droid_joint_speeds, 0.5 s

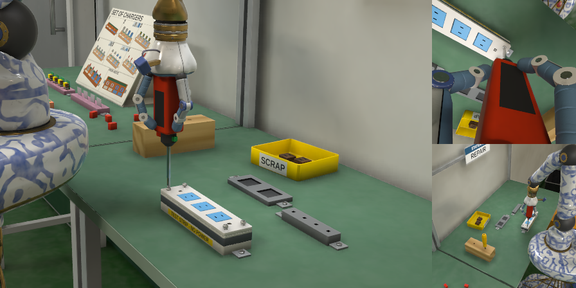R joints 57 5 0 138 1 37 -125, 219 -241 172, 0 1 -100, 39 92 1, 39, tips 0 -25 144, 29 10 145, -21 17 144. Torso joints 588. Base. Camera -674 -937 467, 80 53 -28, 56 -83 3

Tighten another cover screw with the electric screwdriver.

[0.01, -0.05, 0.01, 0.00, -0.01, 0.04, -0.19, 0.83, 0.000, -0.002, 0.000, -0.002, 0.003, 0.000, -0.001, -0.003, 0.000, 0.001, 0.000, 0.000, 0.000]
